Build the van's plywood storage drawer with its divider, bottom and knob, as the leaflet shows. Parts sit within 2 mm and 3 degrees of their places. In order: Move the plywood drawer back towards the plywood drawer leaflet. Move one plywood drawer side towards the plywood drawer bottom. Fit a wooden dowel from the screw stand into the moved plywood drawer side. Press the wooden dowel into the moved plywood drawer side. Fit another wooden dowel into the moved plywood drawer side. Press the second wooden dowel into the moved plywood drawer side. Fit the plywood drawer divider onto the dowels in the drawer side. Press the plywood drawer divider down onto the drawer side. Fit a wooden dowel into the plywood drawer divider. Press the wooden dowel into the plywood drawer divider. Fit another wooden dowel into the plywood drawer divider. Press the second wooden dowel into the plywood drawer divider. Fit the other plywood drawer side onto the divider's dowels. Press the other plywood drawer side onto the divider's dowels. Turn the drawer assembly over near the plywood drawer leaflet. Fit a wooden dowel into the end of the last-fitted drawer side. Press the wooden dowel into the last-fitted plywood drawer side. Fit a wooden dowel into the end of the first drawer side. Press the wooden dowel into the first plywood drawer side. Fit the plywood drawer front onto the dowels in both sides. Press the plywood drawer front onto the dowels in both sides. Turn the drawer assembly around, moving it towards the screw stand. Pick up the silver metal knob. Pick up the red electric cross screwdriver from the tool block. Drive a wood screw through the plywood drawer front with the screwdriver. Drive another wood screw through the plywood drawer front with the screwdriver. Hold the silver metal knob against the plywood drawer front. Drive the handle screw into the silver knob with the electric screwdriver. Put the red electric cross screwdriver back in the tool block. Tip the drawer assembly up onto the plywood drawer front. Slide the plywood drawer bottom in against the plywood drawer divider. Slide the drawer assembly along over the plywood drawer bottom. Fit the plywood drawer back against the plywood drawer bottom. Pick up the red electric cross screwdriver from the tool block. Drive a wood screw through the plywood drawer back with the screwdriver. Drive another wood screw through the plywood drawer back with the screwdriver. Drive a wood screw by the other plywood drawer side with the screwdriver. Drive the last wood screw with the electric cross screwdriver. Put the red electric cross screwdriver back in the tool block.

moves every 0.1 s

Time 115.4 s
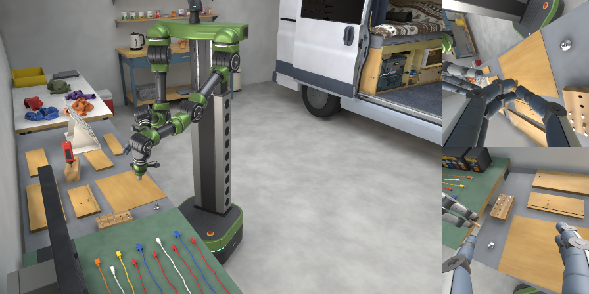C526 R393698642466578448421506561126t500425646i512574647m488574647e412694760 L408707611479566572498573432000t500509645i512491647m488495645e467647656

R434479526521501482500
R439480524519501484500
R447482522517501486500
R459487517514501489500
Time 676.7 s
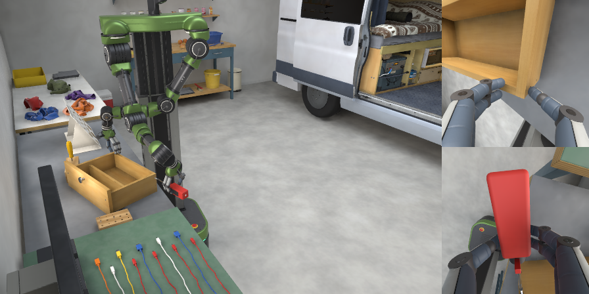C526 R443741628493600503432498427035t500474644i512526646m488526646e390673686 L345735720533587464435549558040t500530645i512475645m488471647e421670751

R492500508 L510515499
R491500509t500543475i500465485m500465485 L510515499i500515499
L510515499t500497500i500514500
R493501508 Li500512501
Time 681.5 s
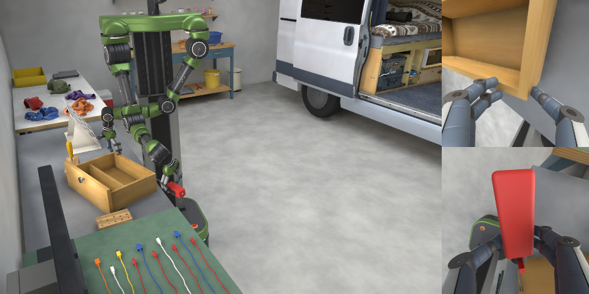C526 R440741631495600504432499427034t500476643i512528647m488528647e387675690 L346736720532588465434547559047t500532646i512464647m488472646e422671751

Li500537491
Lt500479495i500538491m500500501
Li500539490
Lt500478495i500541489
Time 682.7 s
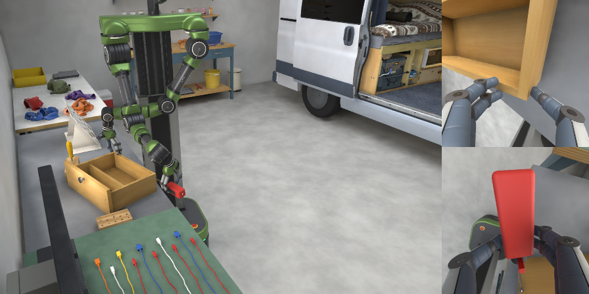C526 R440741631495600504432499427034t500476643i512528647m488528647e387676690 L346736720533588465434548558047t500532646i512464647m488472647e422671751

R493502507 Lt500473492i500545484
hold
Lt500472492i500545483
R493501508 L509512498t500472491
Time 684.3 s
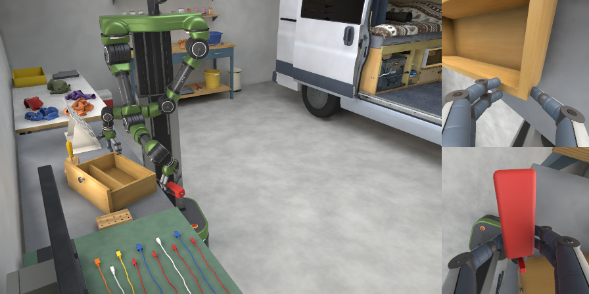C526 R439741632495600504432499427034t500477642i512529647m488528647e386676691 L346736720533588465434548558045t500532646i512468646m488472647e422671751

hold
Li500540488
R490503510
R490503510 Lt500468488
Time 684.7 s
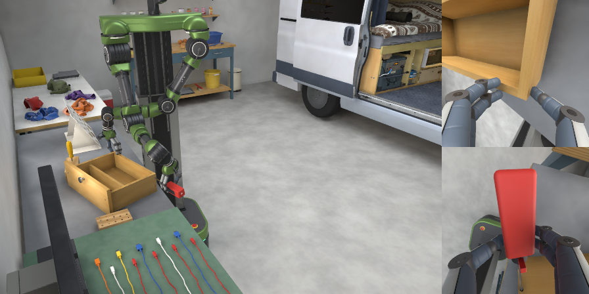C526 R439741632496600504431500427034t500477642i512529648m488529648e386676691 L346735720533588465434548558045t500532646i512468646m488472647e422671751

R490503510
R490503510 Li500539489
R490503510
R490503510
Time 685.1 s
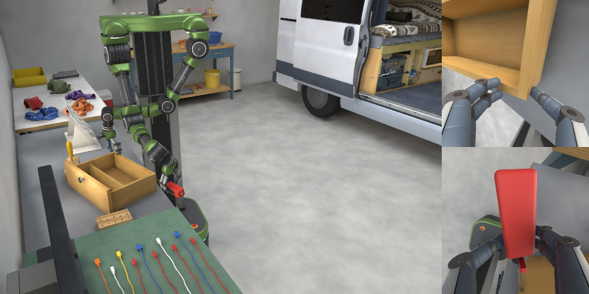C526 R439741632496600504431500427034t500477642i512529648m488529648e386676692 L346736720533588465434548558044t500531646i512467646m488472647e422671751

R489503511
hold
hold
hold
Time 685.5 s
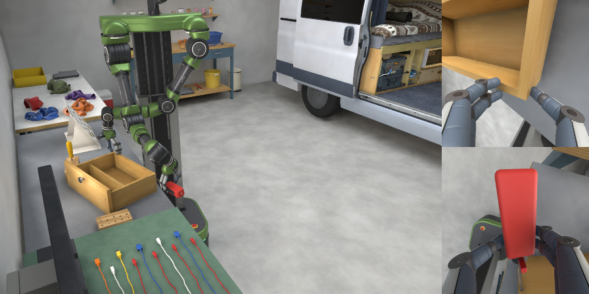C526 R439741632496600504431500427034t500478642i512529648m488529648e385677692 L346736720533588465434548558044t500531646i512467646m488472647e422671751

R489503511 Li500539490
hold
hold
hold
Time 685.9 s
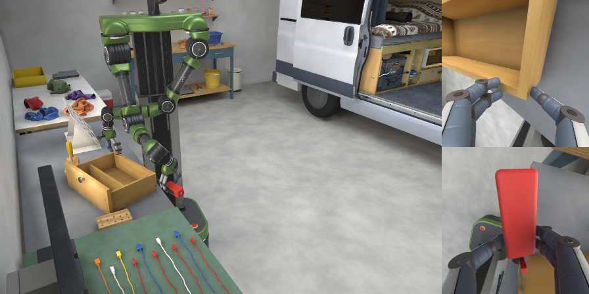C526 R438741632496600504431500427034t500478642i512529648m488529648e385677692 L346735720533588464434548558044t500531646i512467646m488472647e422671751

Li500538490
hold
hold
hold
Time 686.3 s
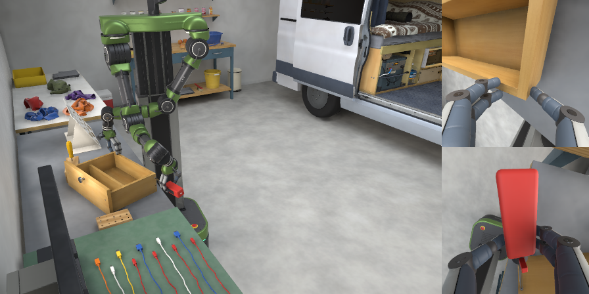C526 R438741633496600504431500427034t500478641i512530648m488529648e385677692 L346735720533587464435548558044t500531646i512467646m488472647e422671751

L510513496503500500500
Rt500537480i500459481m500459481
R491504509
R492504507
R494504506
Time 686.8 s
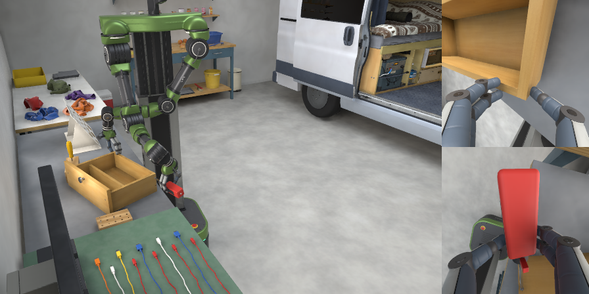C526 R438741633496600504431500427034t500479641i512530648m488530648e385677692 L346735720533587464434548558044t500531645i512467646m488472647e422671751

hold
R493503507 Lt500469489
hold
R492503508
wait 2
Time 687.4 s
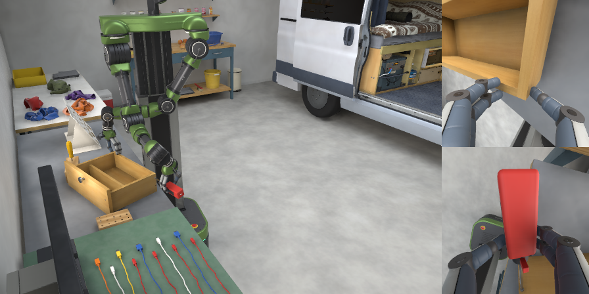C526 R438742633496600505431500427034t500479641i512530648m488530648e385676692 L346736720533587464435548558044t500531645i512467646m488472647e422671751

R491502508
hold
R491502509
hold
R491503509
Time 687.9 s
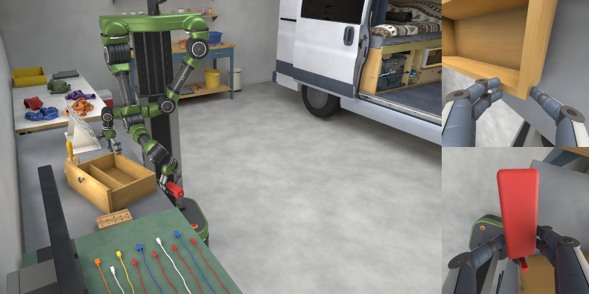C526 R438741633495600504431500427034t500478641i512530648m488530648e385677692 L346735720533587464435548558044t500531645i512467646m488472647e422671751

hold
hold
hold
R492502508
R493502507
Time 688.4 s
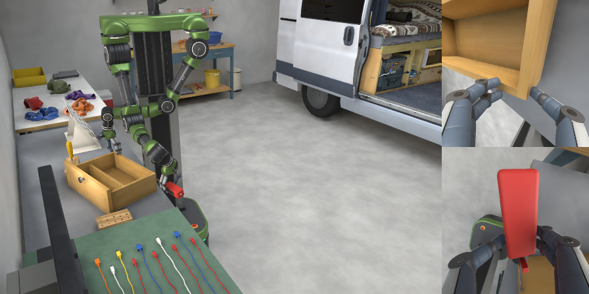C526 R438742633496600504431500427034t500478641i512530648m488530648e385677692 L346735720533587464435548558044t500531645i512467646m488472647e422671751

hold
R492502508
hold
hold
R491503509
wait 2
R490502509
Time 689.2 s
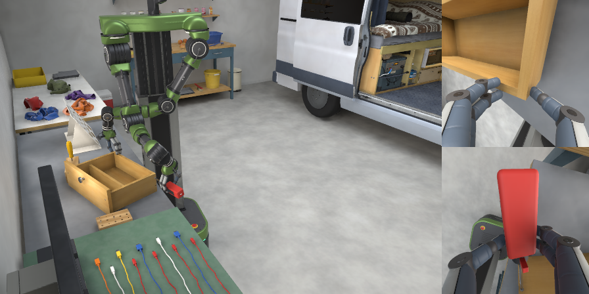C526 R438741633496600504431500427034t500479641i512530648m488530648e385677692 L346735720533587464435548558044t500531645i512467646m488472647e422671751

hold
hold
hold
R494503506 L507513500
R498502503 L503513503
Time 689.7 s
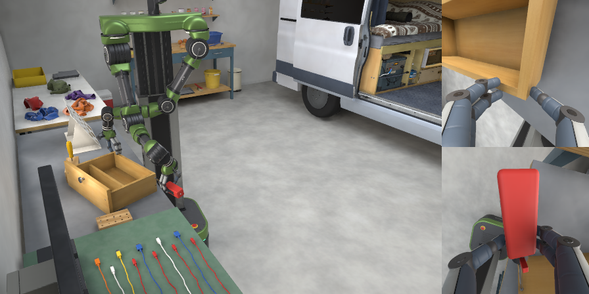C526 R438741633496600504431500427034t500478641i512530648m488530648e385677692 L346736720533587464435549558044t500531645i512467646m488472647e422670752

R501501500 L501509505
R504499497 L501505505t500472490
R508498494 L502500504t500477491i500543487
R511498492 L503496502t500482493i500541486
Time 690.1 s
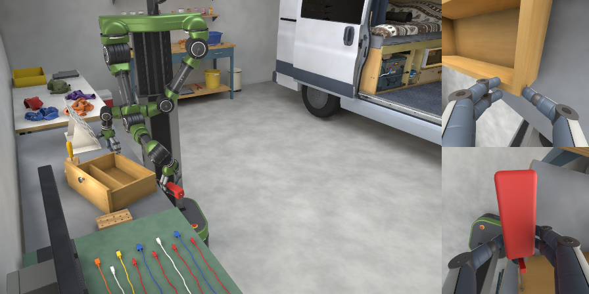C526 R439742632493600505431499427034t500477642i512529648m488529648e387675690 L344735722533587465435549558029t500517642i512470648m488472647e420670752

R514499494 Lt500487496i500537486
R515499498t500539477i500461482m500461482 L505501499t500491498i500528488
R511499501 Lt500494499i500517493
R506498502499500500500 Lt500496499i500508497
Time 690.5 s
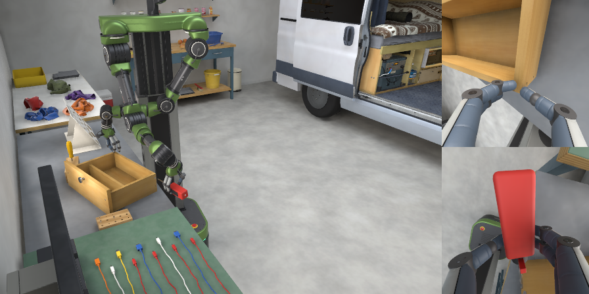C526 R444742630493600504432498427034t500477642i512529648m488529648e390673687 L344733722533588466434547559016t500516642i512493641m488472647e421670752

Lt500498500i500504499
R501499501 Lt500500501i500500501
Lt500502501i500496502
Lt500504501i500492503
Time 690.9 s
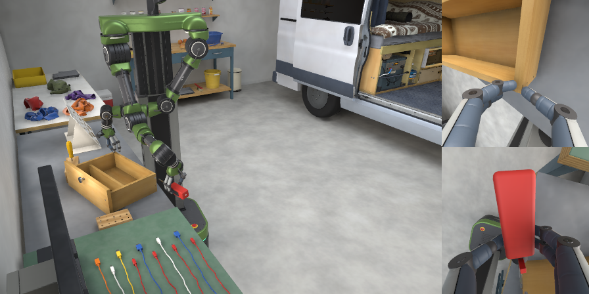C526 R444742630493600504432498427034t500477642i512529648m488529648e390673687 L344733722532589467434546559018t500518643i512493641m488472647e421670752

Lt500505501i500487504
Lt500506501i500483506
Lt500506501i500478507
Lt500506501i500474508
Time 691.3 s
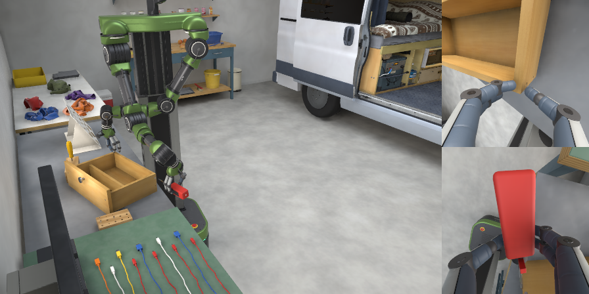C526 R444742630493600504432498427034t500477642i512529648m488529648e390673687 L344734722532589467434546560026t500525645i512492640m488472647e421670752

Li500471508
R502499501 Li500468508
Li500467507
Li500497500
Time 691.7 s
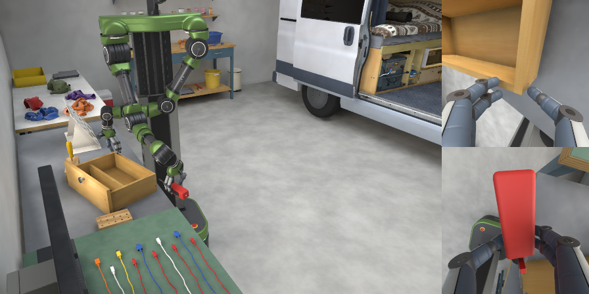C526 R445742630493600504432498427034t500477642i512529648m488529648e391673687 L345734722533588467435547560044t500529645i512462648m488472647e422671751

Li500509498
Li500512498
hold
hold
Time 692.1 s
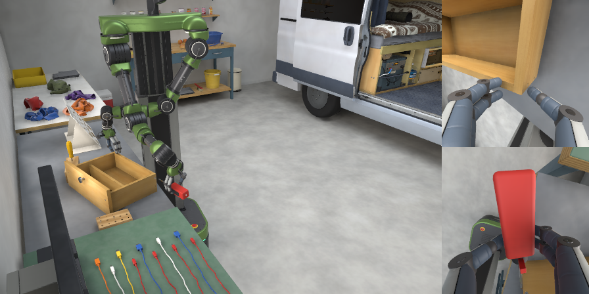C526 R444742630493600504432498427034t500477642i512529648m488529648e390673687 L345734722533588467435547559040t500529645i512470647m488472647e422670751

R502496492499500499500 L500490502i500502500
R501493482497500498500 L500480503
R492485468494501494500 L503473505
R478479459490501491500 L510473509
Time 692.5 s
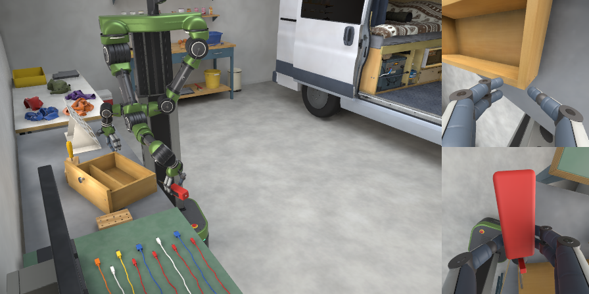C526 R444740625496600501431498427034t500477642i512529648m488529648e390672685 L345729722533589467434546560039t500529645i512472647m488472647e422671752

R465472452486501487500 L528480515
R456470451483501485500 L546487522
R451469452481501483500 L562494524
R449469455480501482500i500462483m500461483 L570497523
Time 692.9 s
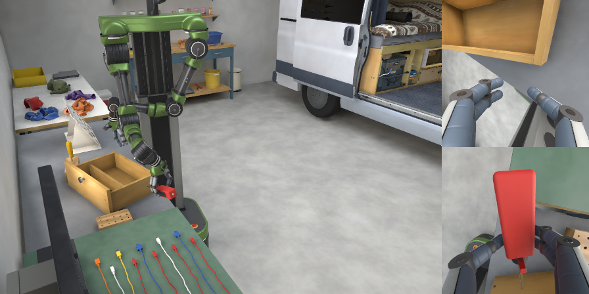C526 R430730606513598483430497429034t500477642i512529648m488529648e381674685 L358723728532589467434546560039t500529645i512472647m488472647e435678756

R447470459479502482500 L575500519
R446471462479502482500 L577501514
R446473467479502482500 L578501509
R446474470479502481500 L577500504
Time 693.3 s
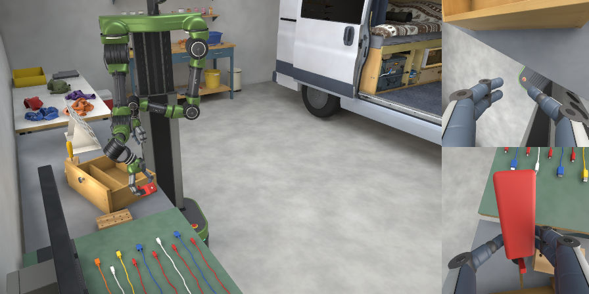C526 R414721593531587462428496431034t500477642i512529648m488529648e371677688 L381723733532589467434546560039t500529645i512472647m488472647e460684762

R447476474479502481500 L571500495
R447476477479502481500 L561501487
R448479482479502481500 L543502481
R448480485479502481500 L526503480
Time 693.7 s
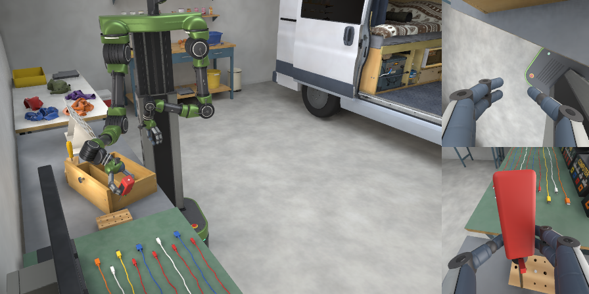C526 R394712582550562440425496434034t500477642i512529648m488529648e362678690 L407724730532589467434546560039t500529645i512472647m488472647e479684767

R448482490479502482500 L512503485
R448483494479502482500
R449485500479502481500
R451488507480501481500
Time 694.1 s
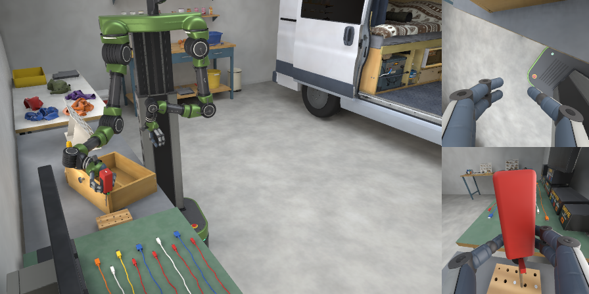C526 R376706579560532427423498436034t500477642i512529648m488529648e355677690 L410725726533589467435546560039t500529645i512472647m488472647e480684769

R457496514482501484500
R466505518485501487500
R479516515490501492500
R491524509
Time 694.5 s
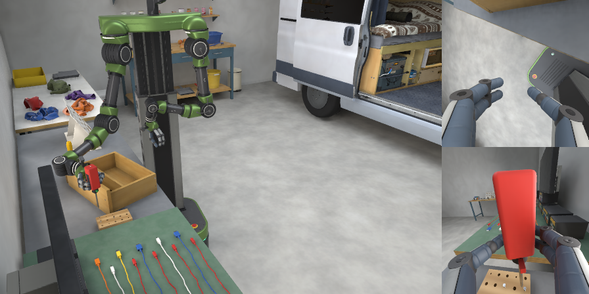C526 R363706583563509423422499437034t500477642i512529648m488529648e350676690 L410725726533588467435547560039t500529645i512472647m488472647e480684769

R498526504
R501523502
R501515501
R501507501
